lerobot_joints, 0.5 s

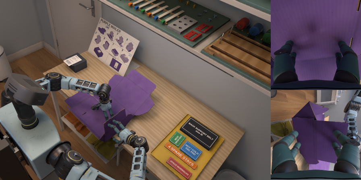R joints 51 74 -69 110 -38 52 94, 415 -141 883, 1 91 -42, 0 42 91, 90, tips 18 -53 131, 19 53 131, -19 55 131, -19 -53 131. L joints 71 18 -79 81 -109 91 140, 498 37 794, 0 0 -100, 19 98 0, 112, tips 19 66 131, 19 -66 131, -19 -66 131, -19 66 131. Torso joints 611. Base. Camera -108 -674 2031, 54 43 -73, 69 -72 8
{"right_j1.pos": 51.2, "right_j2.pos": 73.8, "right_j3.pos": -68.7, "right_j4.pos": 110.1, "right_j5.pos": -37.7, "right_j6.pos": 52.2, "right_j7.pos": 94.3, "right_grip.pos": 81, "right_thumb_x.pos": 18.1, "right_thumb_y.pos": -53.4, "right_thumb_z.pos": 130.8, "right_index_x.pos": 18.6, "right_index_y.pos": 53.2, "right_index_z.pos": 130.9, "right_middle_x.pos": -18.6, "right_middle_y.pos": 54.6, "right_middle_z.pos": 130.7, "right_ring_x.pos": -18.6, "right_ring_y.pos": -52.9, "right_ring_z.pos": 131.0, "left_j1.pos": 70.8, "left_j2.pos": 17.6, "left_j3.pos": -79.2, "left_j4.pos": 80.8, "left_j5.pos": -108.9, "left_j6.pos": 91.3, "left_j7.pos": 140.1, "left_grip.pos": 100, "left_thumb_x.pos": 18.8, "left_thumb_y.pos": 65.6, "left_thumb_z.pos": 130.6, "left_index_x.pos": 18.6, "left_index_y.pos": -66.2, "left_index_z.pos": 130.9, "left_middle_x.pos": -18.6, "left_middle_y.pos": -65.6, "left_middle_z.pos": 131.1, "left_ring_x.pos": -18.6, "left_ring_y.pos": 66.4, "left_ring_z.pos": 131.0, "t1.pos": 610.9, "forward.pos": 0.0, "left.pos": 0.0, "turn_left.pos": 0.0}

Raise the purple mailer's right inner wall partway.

{"right_j1.pos": 57.4, "right_j2.pos": 84.2, "right_j3.pos": -64.8, "right_j4.pos": 105.0, "right_j5.pos": -48.4, "right_j6.pos": 70.4, "right_j7.pos": 100.1, "right_grip.pos": 81, "right_thumb_x.pos": 18.1, "right_thumb_y.pos": -53.4, "right_thumb_z.pos": 130.9, "right_index_x.pos": 18.6, "right_index_y.pos": 53.8, "right_index_z.pos": 131.5, "right_middle_x.pos": -18.6, "right_middle_y.pos": 52.5, "right_middle_z.pos": 130.7, "right_ring_x.pos": -18.6, "right_ring_y.pos": -53.4, "right_ring_z.pos": 131.5, "left_j1.pos": 70.1, "left_j2.pos": 17.7, "left_j3.pos": -79.6, "left_j4.pos": 80.2, "left_j5.pos": -109.1, "left_j6.pos": 90.6, "left_j7.pos": 139.9, "left_grip.pos": 90, "left_thumb_x.pos": 19.3, "left_thumb_y.pos": 60.1, "left_thumb_z.pos": 132.3, "left_index_x.pos": 18.6, "left_index_y.pos": -57.5, "left_index_z.pos": 133.9, "left_middle_x.pos": -18.6, "left_middle_y.pos": -58.1, "left_middle_z.pos": 134.1, "left_ring_x.pos": -18.6, "left_ring_y.pos": 61.3, "left_ring_z.pos": 133.0, "t1.pos": 610.2, "forward.pos": -0.1, "left.pos": 0.0, "turn_left.pos": 0.0}
